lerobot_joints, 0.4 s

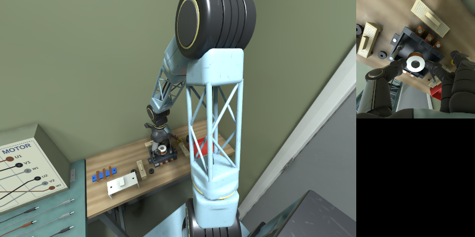R joints 33 19 23 133 -14 30 70, 508 -99 934, 0 0 -100, 36 -93 0, 40, tips 0 -33 175, 30 94 176, 0 30 177, -30 108 171. Torso joints 488. Camera 8 153 1647, 61 -44 -66, -59 -81 0
{"j1.pos": 32.8, "j2.pos": 19.0, "j3.pos": 22.7, "j4.pos": 132.7, "j5.pos": -14.3, "j6.pos": 30.2, "j7.pos": 70.2, "grip.pos": 27, "thumb_x.pos": 0.0, "thumb_y.pos": -33.3, "thumb_z.pos": 175.3, "index_x.pos": 30.3, "index_y.pos": 93.9, "index_z.pos": 176.0, "middle_x.pos": 0.0, "middle_y.pos": 30.5, "middle_z.pos": 177.3, "ring_x.pos": -30.3, "ring_y.pos": 107.5, "ring_z.pos": 170.6, "t1.pos": 488.1}

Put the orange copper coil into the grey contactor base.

{"j1.pos": 31.8, "j2.pos": 20.3, "j3.pos": 21.7, "j4.pos": 133.1, "j5.pos": -15.3, "j6.pos": 28.6, "j7.pos": 71.2, "grip.pos": 17, "thumb_x.pos": 0.0, "thumb_y.pos": -9.1, "thumb_z.pos": 167.4, "index_x.pos": 30.3, "index_y.pos": 94.0, "index_z.pos": 176.0, "middle_x.pos": 0.0, "middle_y.pos": -4.6, "middle_z.pos": 163.4, "ring_x.pos": -30.3, "ring_y.pos": 107.2, "ring_z.pos": 170.8, "t1.pos": 488.2}
